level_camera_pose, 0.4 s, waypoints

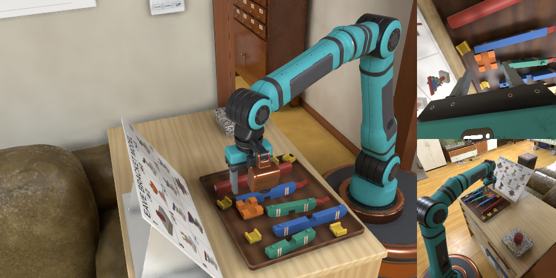R 66 665 838, 0 100 0, 95 0 30, 68. Camera 764, -3 53 85, 100 6 0
R517666459500600500595500530068

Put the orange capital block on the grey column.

R517685458500600500594500533068
